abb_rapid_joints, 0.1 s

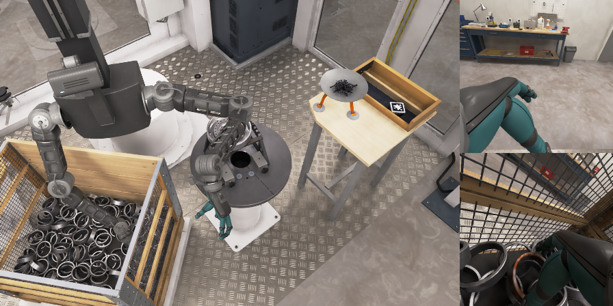R joints 28 13 -91 49 -24 -23 91, 421 -53 91, 3 1 -100, 91 42 3, 96, tips 15 -12 123, 24 105 124, 6 106 125, -10 40 66. L joints 78 71 -65 108 62 -66 91, 619 335 755, 34 -47 -81, -77 -64 5, 96, tips 15 13 123, 24 -106 124, 6 -107 125, -10 -40 66. Torso joints 266. Base. Camera 1099 339 1908, -55 9 -83, 21 98 -3
T_ROB_R: MoveAbsJ [27.7,13.2,-91.3,49.2,-23.7,-22.9,91.1], vmax, fine, tool0;
T_ROB_R: g_MoveTo 96.0;
T_ROB_R: Set_thumb [15.1,-12.3,123.0];
T_ROB_R: Set_index [23.9,105.4,124.3];
T_ROB_R: Set_middle [6.1,106.3,125.3];
T_ROB_R: Set_ring [-10.0,40.4,66.0];
T_ROB_L: MoveAbsJ [78.3,71.0,-65.4,108.0,62.0,-66.1,91.5], vmax, fine, tool0;
T_ROB_L: g_MoveTo 96.0;
T_ROB_L: Set_thumb [14.8,12.8,122.8];
T_ROB_L: Set_index [24.0,-106.1,124.1];
T_ROB_L: Set_middle [5.8,-106.8,125.0];
T_ROB_L: Set_ring [-9.8,-40.2,65.7];
Set_torso [265.7];
Set_base [0.0,0.0,0.0];

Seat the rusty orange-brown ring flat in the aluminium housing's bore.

T_ROB_R: MoveAbsJ [27.8,13.5,-91.3,49.6,-23.6,-23.0,91.1], vmax, fine, tool0;
T_ROB_R: Set_thumb [15.0,-9.6,123.5];
T_ROB_R: Set_index [24.0,101.9,124.8];
T_ROB_R: Set_middle [6.1,103.3,125.3];
T_ROB_R: Set_ring [-10.1,40.2,66.2];
T_ROB_L: Set_thumb [15.4,13.1,123.1];
T_ROB_L: Set_index [23.9,-106.1,124.1];
T_ROB_L: Set_middle [5.7,-107.7,125.1];
T_ROB_L: Set_ring [-9.8,-40.2,65.8];
